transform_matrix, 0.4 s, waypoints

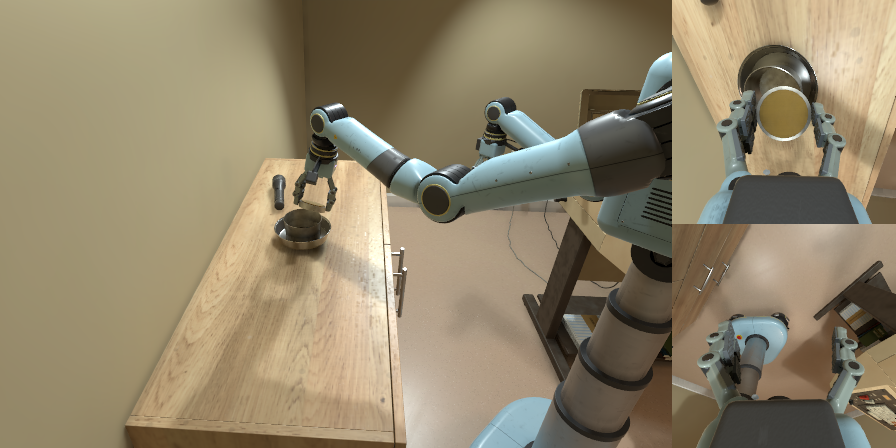R 516 -241 899, 0 0 -100, 0 -100 0, 104. L 674 318 965, 22 4 -98, -81 -56 -21, 66. Camera -70 900 1482, 64 -56 -52, -66 -75 1
right matrix: 1.000 0.000 0.000 0.516 0.000 -1.000 -0.001 -0.241 0.000 0.001 -1.000 0.899; gripper: 0.104
left matrix: 0.552 -0.805 0.218 0.674 -0.830 -0.557 0.044 0.318 0.086 -0.205 -0.975 0.965; gripper: 0.066

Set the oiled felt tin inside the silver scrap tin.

right matrix: 1.000 0.000 0.000 0.516 0.000 -1.000 0.000 -0.241 0.000 0.000 -1.000 0.899
left matrix: 0.538 -0.812 0.225 0.702 -0.843 -0.519 0.140 0.337 0.003 -0.265 -0.964 0.967; gripper: 0.056
